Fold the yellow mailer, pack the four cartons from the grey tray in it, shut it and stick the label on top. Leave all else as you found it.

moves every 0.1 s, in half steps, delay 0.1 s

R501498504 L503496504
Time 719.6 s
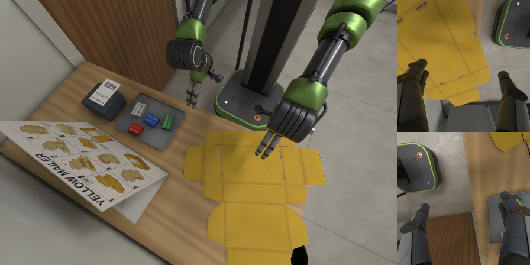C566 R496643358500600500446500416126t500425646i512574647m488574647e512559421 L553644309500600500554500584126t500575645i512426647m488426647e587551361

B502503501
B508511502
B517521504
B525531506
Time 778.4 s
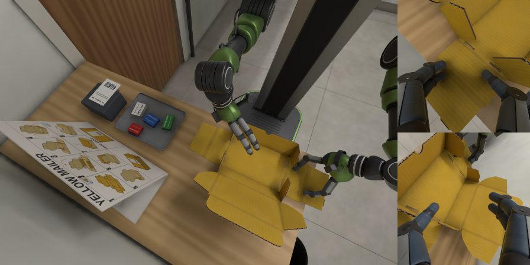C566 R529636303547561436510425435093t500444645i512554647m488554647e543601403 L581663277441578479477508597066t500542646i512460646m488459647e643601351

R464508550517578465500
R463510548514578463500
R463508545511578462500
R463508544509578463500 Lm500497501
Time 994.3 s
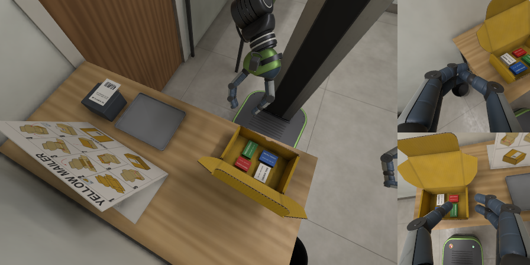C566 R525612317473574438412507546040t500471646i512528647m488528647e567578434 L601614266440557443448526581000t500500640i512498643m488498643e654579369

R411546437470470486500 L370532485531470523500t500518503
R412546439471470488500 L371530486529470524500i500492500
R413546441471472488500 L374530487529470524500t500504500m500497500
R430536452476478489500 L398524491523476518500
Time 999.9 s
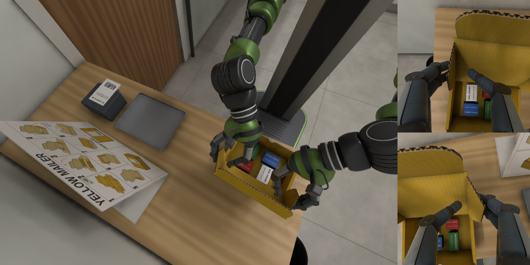C566 R514628284471585456416500554023t500489645i512527647m488530647e550575398 L549628262472585455415500553027t500514645i512470647m488470647e636575343

Rt500501500 Lt500496500
Rt500507496i500491498m500491498 Lt500496500i500501500
Rt500517489i500482494m500482495 Lt500496500
Rt500527481i500473490m500473491 Lt500499500m500502499
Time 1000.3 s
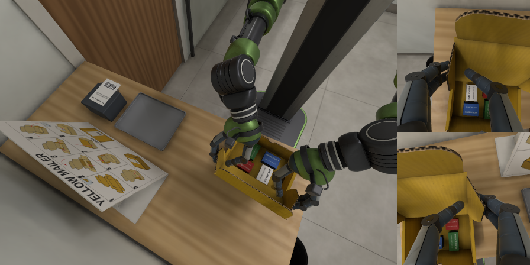C566 R514628285471585456416500554018t500493645i512527647m488530647e550575398 L549628262472585455415500553023t500509645i512470647m488469647e636575343

Rt500522484i500476490m500476491 Lt500493496i500509498m500510498
Rt500517489i500479492m500480492 Lt500483489i500519495m500519494
Rt500515490i500480492 Lt500474482i500528491m500528491
Rm500479492 Lt500478484i500525491m500524491
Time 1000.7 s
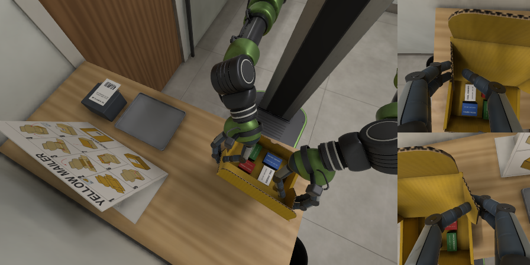C566 R513628285471585456416499554000t500506637i512517644m488520644e550575398 L549628262472585455415500553011t500502642i512473646m488475646e636575343

Rt500515490 Lt500483489i500523492m500520493
Ri500479491 Lm500521492
Lt500485491
Lt500485490
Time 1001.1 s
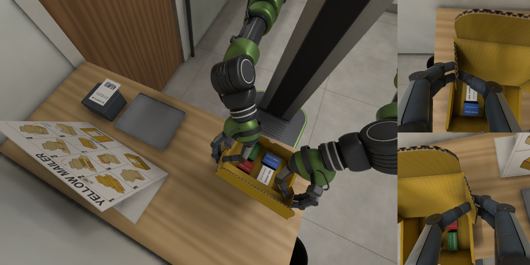C566 R513628285471585456416499554000t500506638i512518645m488520645e550575398 L550628261472585455415501553000t500494638i512478645m488480644e636575343

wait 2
R518496510485500507500t500514491i500480492m500481493 L510496513487504510500t500487491i500521492m500520493
R531496519472502515500t500510494i500484494m500485495 L521494522474506519500t500491495i500517495m500516495
R542498530464502522500t500507496i500486495m500488496 L529496531464504525500t500494497i500514496m500514496
R540496534461502524500t500506497i500488496m500490497 L529496536462504526500t500495498i500513496m500512497
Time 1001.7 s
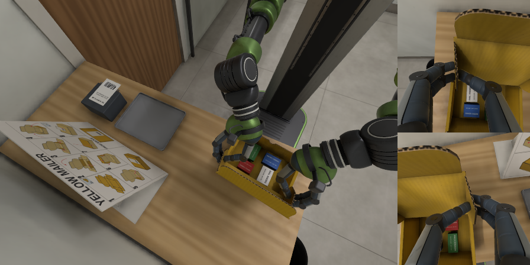C566 R515628285467580450416500555000t500505639i512518645m488520645e552577403 L551628262468580450416500554000t500494638i512478645m488480645e640577347

R538500535459500525500t500505498i500489496m500491497 L526500538460502527500t500496498i500512496m500510497
R530506533459500525500t500504498m500492498 L521506537460502527500t500496498i500511496m500509497
R527512532461500524500t500504498i500489496m500493498 L518510536460500527500t500497499i500510497
R525514532462500526500t500504498i500489496m500494498 L518512536462500526500m500508498
